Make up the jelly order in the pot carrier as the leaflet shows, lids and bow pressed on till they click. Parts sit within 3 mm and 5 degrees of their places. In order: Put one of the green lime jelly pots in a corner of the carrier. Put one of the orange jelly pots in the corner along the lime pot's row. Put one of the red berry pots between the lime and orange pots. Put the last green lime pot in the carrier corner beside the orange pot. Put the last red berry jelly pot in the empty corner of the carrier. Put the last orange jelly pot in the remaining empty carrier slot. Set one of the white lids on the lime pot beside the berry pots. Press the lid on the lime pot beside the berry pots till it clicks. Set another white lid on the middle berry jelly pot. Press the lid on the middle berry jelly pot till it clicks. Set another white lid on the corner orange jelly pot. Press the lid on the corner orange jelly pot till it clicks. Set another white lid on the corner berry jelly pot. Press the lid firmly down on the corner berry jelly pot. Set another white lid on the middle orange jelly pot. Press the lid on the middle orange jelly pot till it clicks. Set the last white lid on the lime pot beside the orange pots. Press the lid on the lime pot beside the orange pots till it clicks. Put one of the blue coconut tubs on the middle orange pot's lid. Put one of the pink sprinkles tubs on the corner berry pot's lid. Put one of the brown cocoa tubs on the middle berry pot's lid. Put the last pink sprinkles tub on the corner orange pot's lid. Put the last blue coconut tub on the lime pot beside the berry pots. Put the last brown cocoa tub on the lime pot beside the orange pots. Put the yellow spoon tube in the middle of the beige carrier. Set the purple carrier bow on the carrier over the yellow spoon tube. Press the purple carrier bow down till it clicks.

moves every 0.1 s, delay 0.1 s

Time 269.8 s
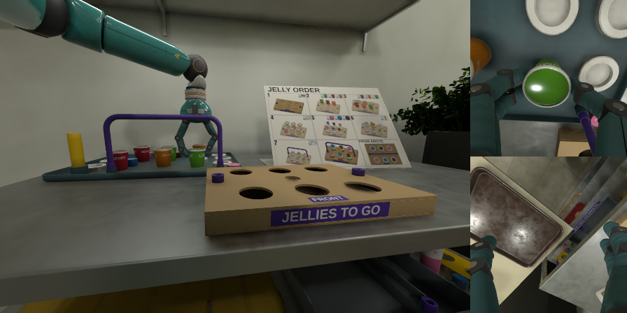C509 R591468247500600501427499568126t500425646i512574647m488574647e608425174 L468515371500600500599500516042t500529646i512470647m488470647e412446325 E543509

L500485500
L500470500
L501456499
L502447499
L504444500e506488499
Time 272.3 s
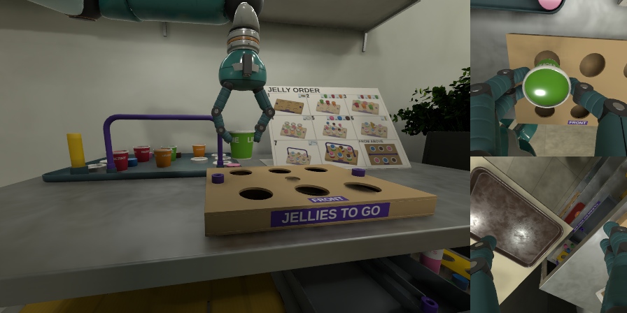C509 R591469247500600501427499568126t500425646i512574647m488574647e608425174 L501501330500600500599500516041t500528645i512471646m488471646e427437330 E543509

L499508501e500498499
L499516501
L499520500
L499521500
L500519500
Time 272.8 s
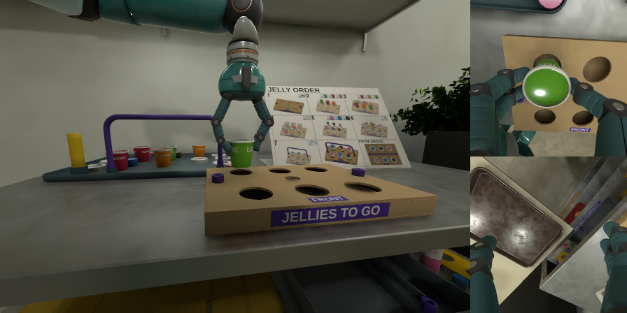C509 R591468247500600501427499568126t500425646i512574647m488574647e608425174 L500507330500600500599500516041t500528645i512471646m488471646e427437330 E543509

L500516500
L500512500
L500509500
L499505500
L499502500
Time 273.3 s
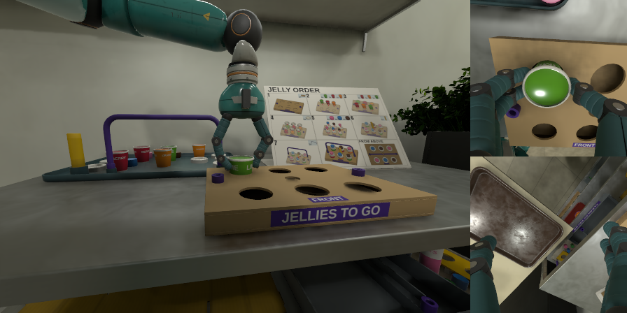C509 R591468247500600501427499568126t500425646i512574647m488574647e608425174 L500515330500600500599500516041t500529645i512471646m488471646e428439331 E543509

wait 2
Lt500493498i500505499m500505499
Lt500499500i500500501m500500501
Lt500501500i500498500m500498500
Lt500502500i500497500m500497500
Lt500504500i500496500m500496500
Lt500509500i500493500m500493500
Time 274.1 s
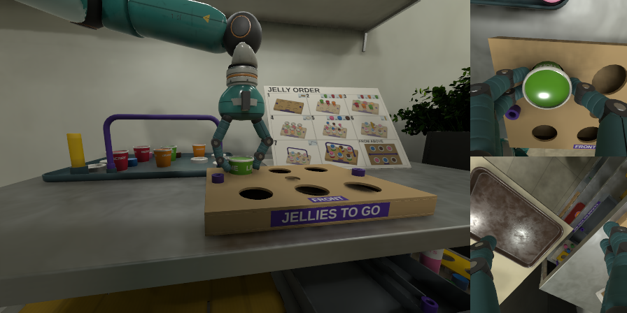C509 R591468247500600501427499568126t500425646i512574647m488574647e608425174 L500515330500600500599500516045t500531646i512469646m488469647e428439331 E543509

Lt500509500i500493500m500493500
hold
Li500497500
hold
L500493500m500499500
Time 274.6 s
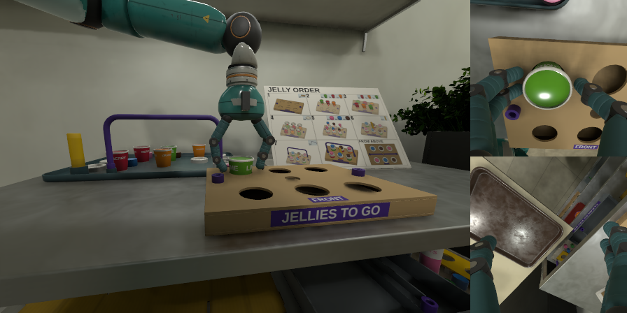C509 R591468247500600501427499568126t500425646i512574647m488574647e608425174 L500515330500600500599500516062t500540646i512462646m488462646e428439331 E543509

L500480500i500499500
L497466501500498500500
L492457501500494500500
L484455501500490500500
L473459502500489500500
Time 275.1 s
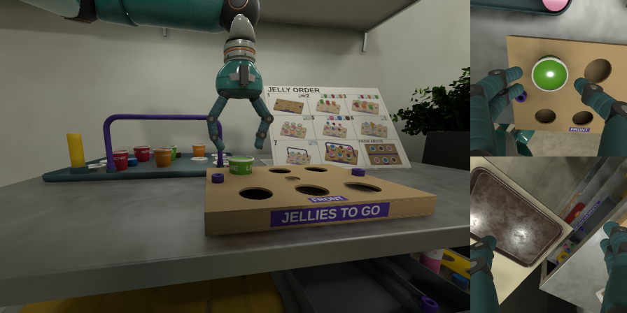C509 R591468247500600501427499568126t500425646i512574647m488574647e608425174 L499502330500600500598500520063t500541646i512461646m488461646e424438329 E543509

L463467505500489500500
L457476508499488501500
L456483514499488501500
L457486521500488501500
L459487528500489501500
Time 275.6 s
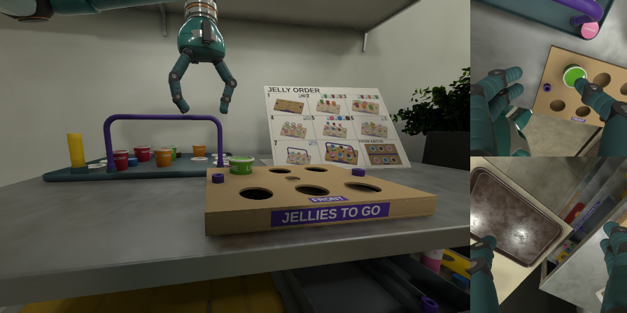C509 R591468247500600501427499568126t500425646i512574647m488574647e608425174 L479486334501600500591499541063t500541646i512461646m488461646e407443321 E543509

L462488533500489501500
L465490536500488501500
L467491538500488500500
L468495539501489500500
L468500540501489501500
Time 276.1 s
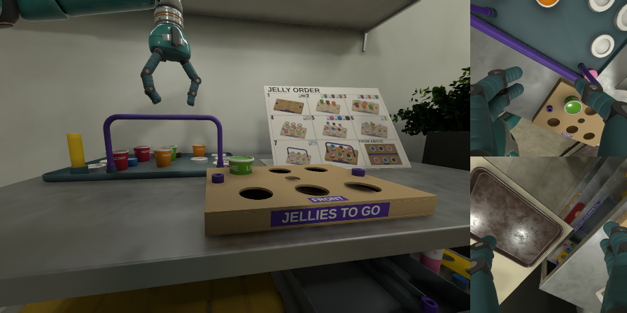C509 R591468247500600501427499568126t500425646i512574647m488574647e608425174 L459480351501600499580500560063t500541646i512461646m488461646e399447316 E543509

L471510538501488501500
L474522535501488501500e499505501
L479534528501489501500
L486543519501489500500
L491545511501489500500
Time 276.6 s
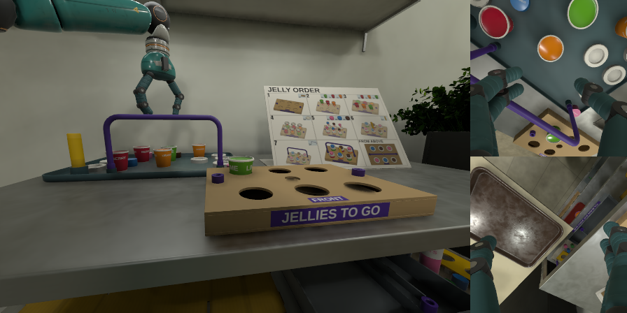C509 R591468247500600501427499568126t500425646i512574647m488574647e608425174 L444488370500600499566500575063t500541646i512461646m488461646e398449316 E543509

L496539505501491500500
L499527502500494500500
hold
L501502500
L501500500501500500500
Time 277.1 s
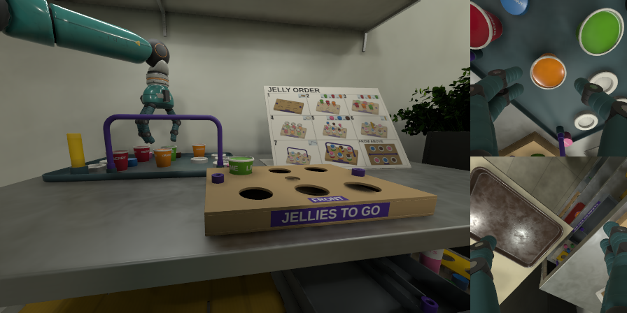C509 R591468247500600501427499568126t500425646i512574647m488574647e608425174 L441505373500600499555501584063t500541646i512461646m488461646e397450315 E543509

L500500500
hold
L500506500
L500519500
L500525500
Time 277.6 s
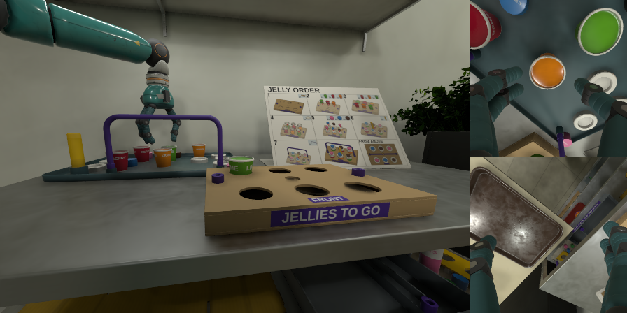C509 R591468247500600501427499568126t500425646i512574647m488574647e608425174 L441506373500600500555500584063t500541646i512461646m488461646e396450314 E543509

L500523500
L500516500
hold
L500501500
hold
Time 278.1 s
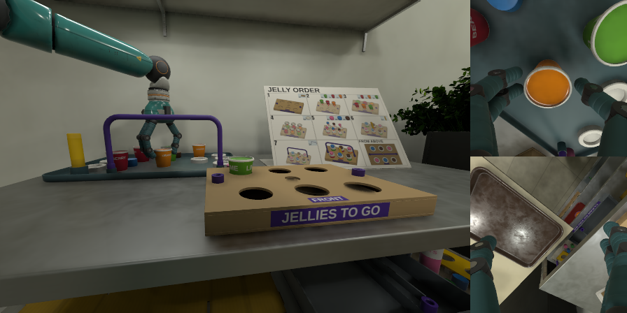C509 R591468247500600501427499568126t500425646i512574647m488574647e608425174 L441515373500600500555500584063t500541646i512461646m488461646e397450315 E543509

hold
Lt500495500i500505500m500505500
hold
Lt500495500i500505500m500505500
Lt500495500i500505500m500505500
Lt500495500i500505500m500505500
Lt500495500i500505500m500505500
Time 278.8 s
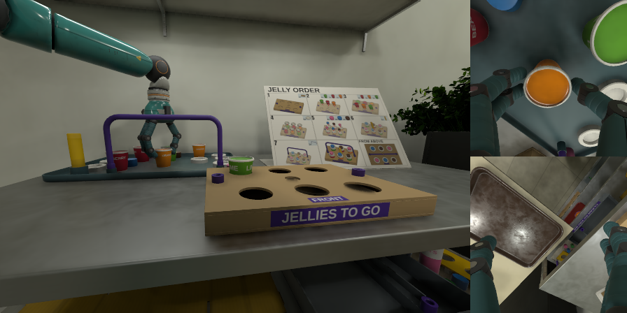C509 R591468247500600501427499568126t500425646i512574647m488574647e608425174 L441515373500600500555500584050t500534646i512467647m488467647e396450314 E543509

Lt500495500i500505500m500505500
Lt500498500i500505500m500501500
Li500501500
Lt500494498i500503499m500504499
Lt500489497i500507498m500509498
Lt500486496i500510497m500511497
L501493500i500510498m500511498
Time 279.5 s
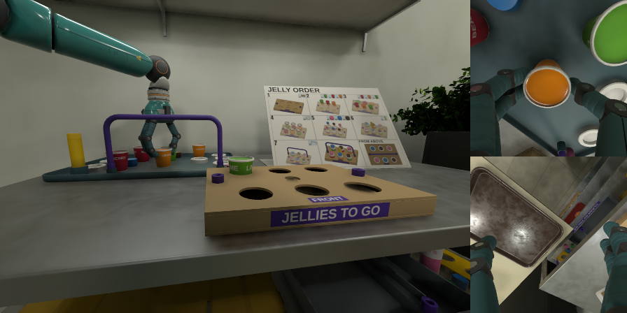C509 R591468247500600501427499568126t500425646i512574647m488574647e608425174 L441515373500600500555500584043t500530645i512471647m488470647e396450314 E543509

L502480500i500510498m500511498
L508467500
L518459500
L530458500
L539464501
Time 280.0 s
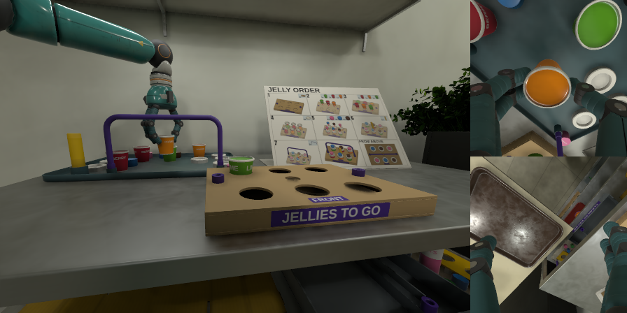C509 R591468247500600501427499568126t500425646i512574647m488574647e608425174 L445503374500600500555500584041t500529645i512472646m488470646e398449316 E543509

L545472501
L549478501
L551482499e536483517
L551484496e535482513
L551484491
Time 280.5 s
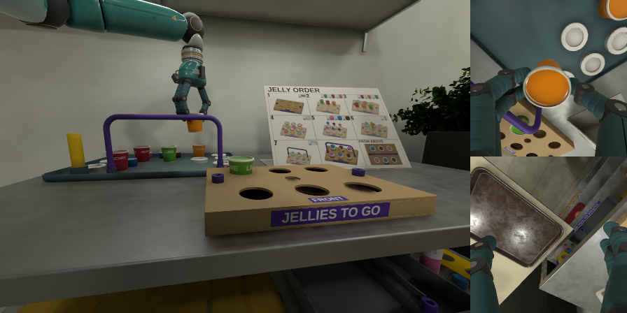C509 R591468247500600501427499568126t500425646i512574647m488574647e608425174 L469488374500600500555500584041t500529645i512472646m488470646e414442326 E543509

L550486487
L549486484
L548487481
L547487477
L546487474e532486501
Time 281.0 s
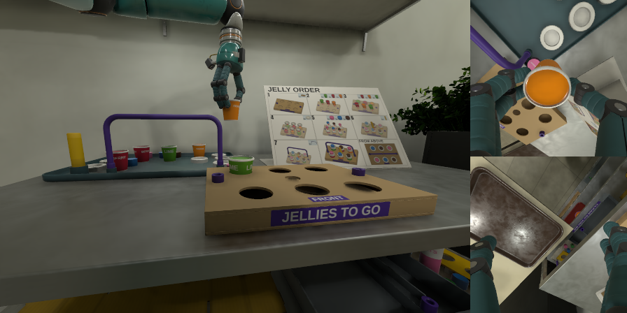C509 R591468247500600501427499568126t500425646i512574647m488574647e608425174 L496480367500600500555500584041t500529645i512472646m488470646e433434330 E543509

L545488473e532486499
L544489471e532488498
L543492469e533489497
L543496469e533491496
L542505470e533495496
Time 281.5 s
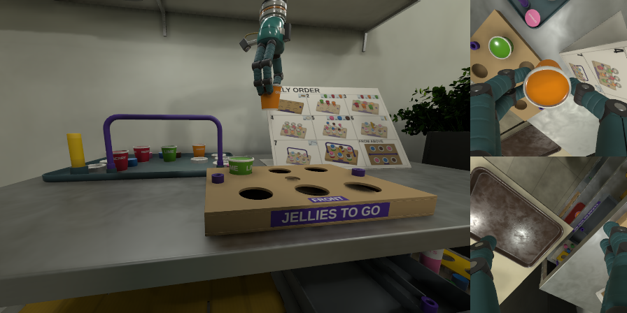C509 R591469247500600501427499568126t500425646i512574647m488574647e608425174 L521474352500600500555500584041t500529645i512472646m488470646e451428330 E543509

L540517471e531500497
L533529476e526506500
L524539482e519509502
L515543489499500499500
L507540494
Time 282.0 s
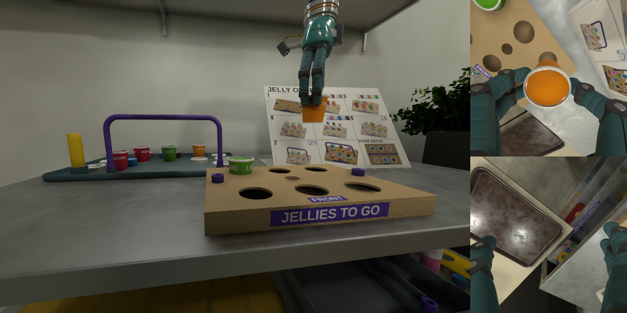C509 R591468247500600501427499568126t500425646i512574647m488574647e608425174 L540485338499600501555500584041t500529645i512472646m488470646e466428329 E543509

L502528498
L501513500
L500502500
hold
hold
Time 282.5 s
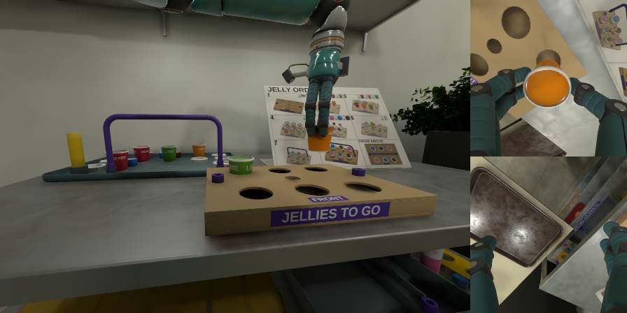C509 R591468247500600501427499568126t500425646i512574647m488574647e608425174 L542498337500600500555500584041t500529645i512472646m488470646e468433331 E543509

L499509501
L499520501
L499526501
L500525501
L499522500
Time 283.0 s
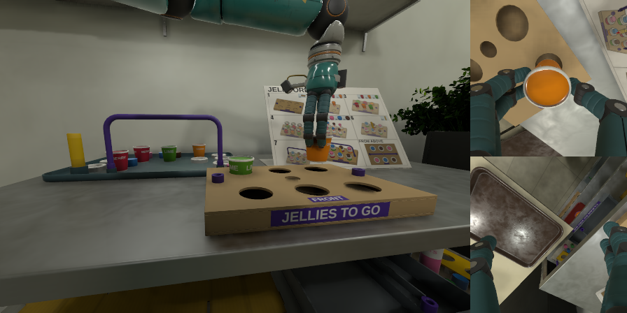C509 R591468247500600501427499568126t500425646i512574647m488574647e608425174 L542505337500600500555500584041t500529645i512472646m488470646e468435332 E543509

L500518500
L500515500
L500511500
L500506500
hold
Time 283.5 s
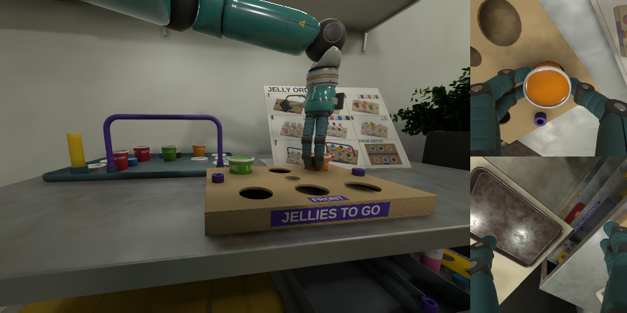C509 R591468247500600501427499568126t500425646i512574647m488574647e608425174 L542514337500600500555500584041t500529645i512472646m488470646e469439334 E543509

hold
Lt500494499i500505499m500506499
Lt500499500i500501500m500501500
Lt500501500i500498500m500498500
Lt500502500i500497500m500497500
Lt500503500i500496500m500496500
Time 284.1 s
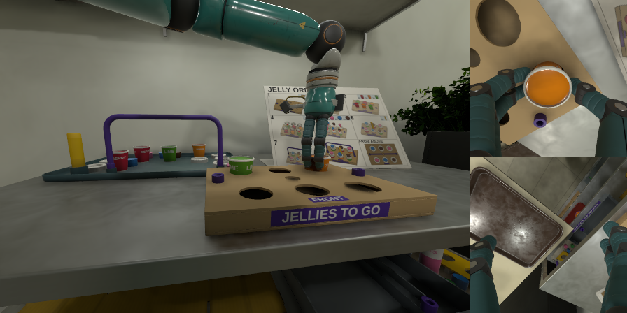C509 R591468247500600501427499568126t500425646i512574647m488574647e608425174 L542514337500600500555500584044t500531645i512471646m488470647e469440334 E543509

Lt500508500i500492500m500492500
Lt500508500i500492500
hold
hold
hold
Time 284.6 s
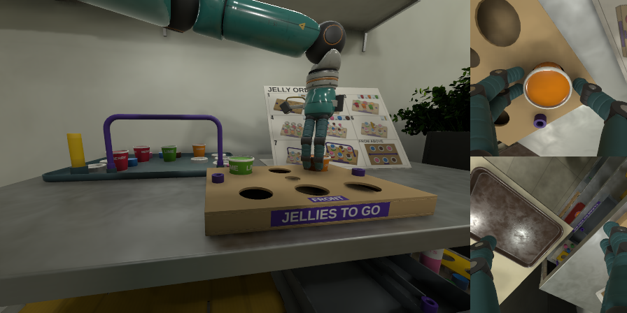C509 R591468247500600501427499568126t500425646i512574647m488574647e608425174 L542515337500600500555500584061t500540645i512462646m488461647e469440334 E543509

L499492500
L499477500e497488496
L495463502500499500500e492481494
L487455506500497500500
L476455511500495500500
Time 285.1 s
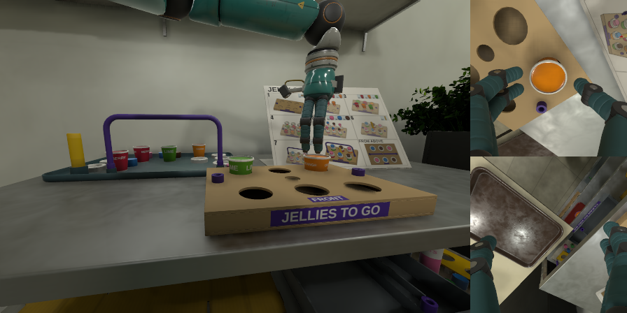C509 R591468247500600501427499568126t500425646i512574647m488574647e608425174 L540503338500600500554500584062t500540645i512461646m488461647e467435332 E543509

L466461516500494501500
L458470519500494501500
L454478521500495500500
L451485522500495500500
L450490523500495501500
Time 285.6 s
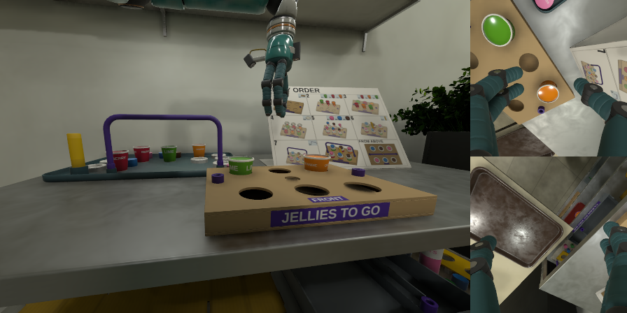C509 R591469247500600501427499568126t500425646i512574647m488574647e608425174 L519486347501600500545500589062t500540645i512461646m488461647e449431332 E543509

L449493523500495501500
L449494524500494501500e461507493
L449495523500494501500e464508492
L449495523500495500500e466509491
L449495523500495500500
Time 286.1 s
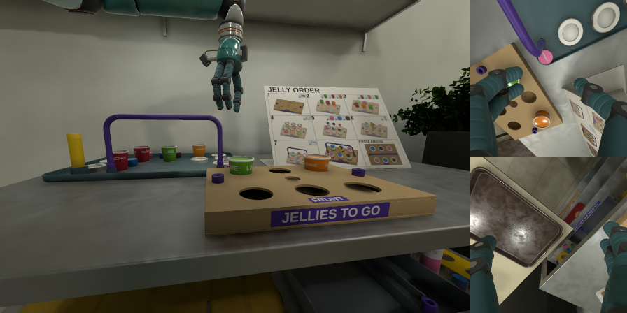C509 R591468247500600501427499568126t500425646i512574647m488574647e608425174 L491483359500600500535500594062t500540645i512461646m488461647e427435329 E543509

L450494523500494501500
L450494523500494501500
L449495523500495501500
L449495523501495501500
L449495523501494501500
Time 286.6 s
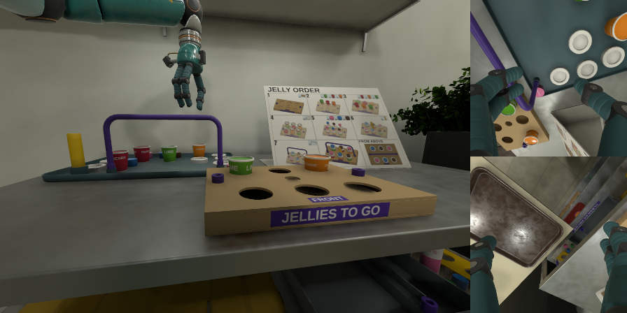C509 R591468247500600501427499568126t500425646i512574647m488574647e608425174 L464480372500600500526500597062t500540645i512461646m488461647e412441324 E543509

L449495523500494500500
L450495523500495500500
L449499523500495501500
L449503523501495501500
L452511522501494501500
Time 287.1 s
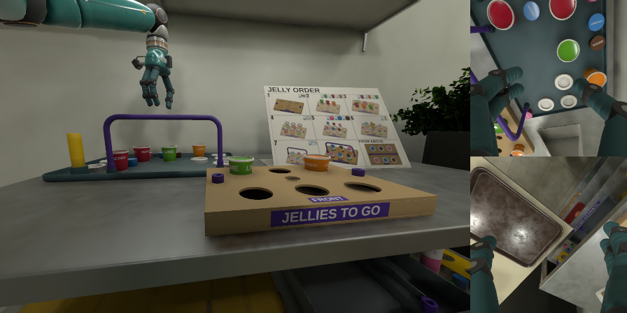C509 R591468247500600501427499568126t500425646i512574647m488574647e608425174 L436478384501600499516501599062t500540645i512461646m488461647e406444321 E543509

L455522521500494501500
L461533518500495501500
L471542513501495501500
L481545508501495500500
L490542504501496500500
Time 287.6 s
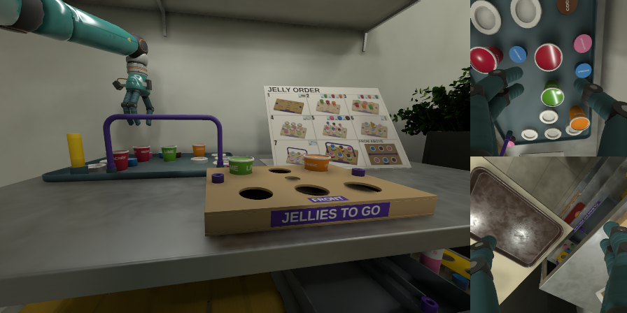C509 R591468247500600501427499568126t500425646i512574647m488574647e608425174 L416494393500600499506501600062t500540645i512461646m488461647e405446321 E543509

L497530502501497500500
L500514501
hold
hold
L500512498
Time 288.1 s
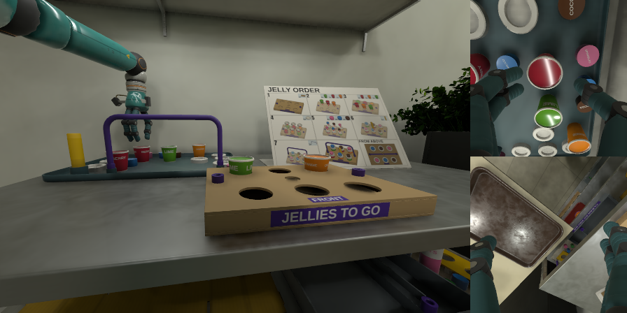C509 R591468247500600501427499568126t500425646i512574647m488574647e608425174 L414505394500600500502500600062t500540645i512461646m488461647e403448320 E543509

L501524496
L501526497
L501520499
L500511500
hold
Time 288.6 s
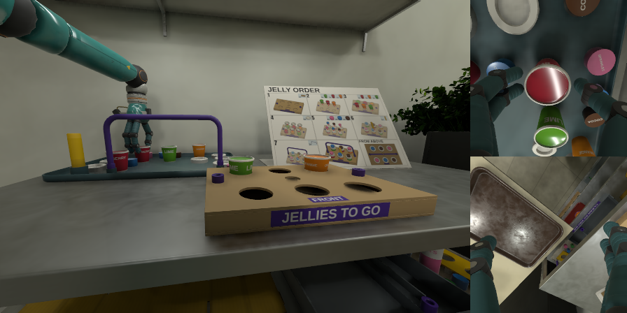C509 R591468247500600501427499568126t500425646i512574647m488574647e608425174 L414515393500600500502500600062t500540645i512461646m488461647e402449319 E543509

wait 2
Lt500495500i500505500m500505500
hold
Lt500495500i500505500m500505500
Lt500495500i500505500m500505500
Lt500495500i500505500m500505500
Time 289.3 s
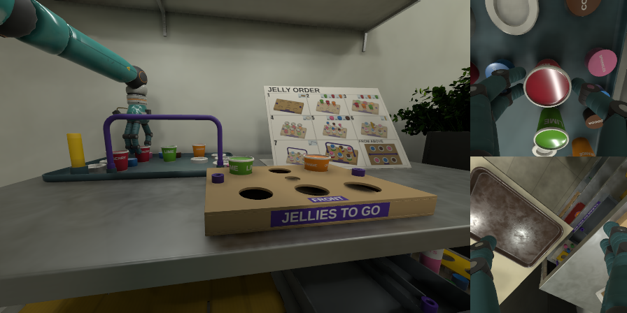C509 R591468247500600501427499568126t500425646i512574647m488574647e608425174 L414515393500600500502500600053t500536645i512465646m488465647e402449320 E543509

Lt500495500i500505500m500505500
Lt500495500i500505500m500505500
Lt500501500i500505500m500501500
Lt500498500i500502500m500502500
Lt500492498i500505499m500506499
Lt500486497i500507498m500509498
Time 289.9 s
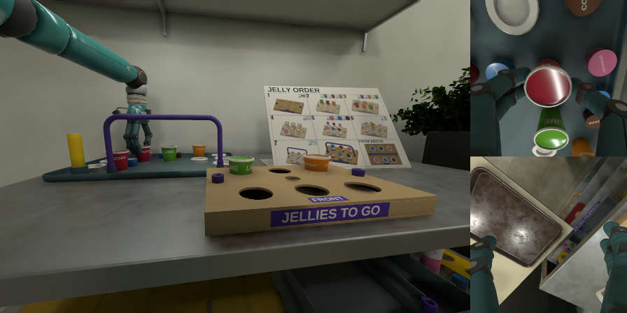C509 R591468247500600501427499568126t500425646i512574647m488574647e608425174 L414515393500600500502500600044t500532646i512471647m488470647e402449320 E543509

Lt500486497i500509498m500510498
L501493500t500486497i500510498m500511498
L502479500m500512497
L506465499i500511497
L514455497
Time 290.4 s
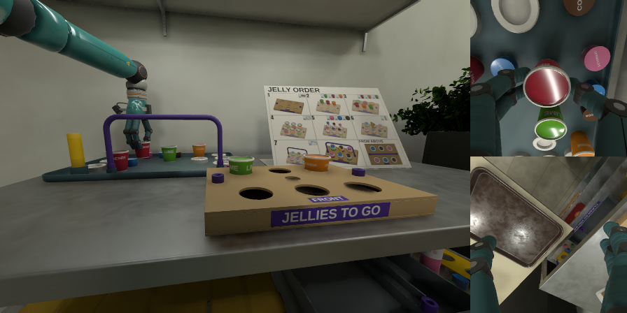C509 R591468247500600501427499568126t500425646i512574647m488574647e608425174 L415509393500600500502500600041t500529645i512471647m488470647e402448319 E543509

L524454495
L535459493
L543467491
L548475490
L550482489
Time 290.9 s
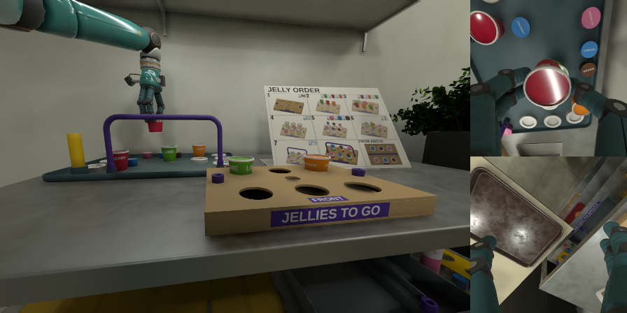C509 R591468247500600501427499568126t500425646i512574647m488574647e608425174 L432488389500600501502499600041t500529645i512472646m488471647e405446321 E543509

L551486487
L551488484
L551488481e516491507
L550489477
L548489474
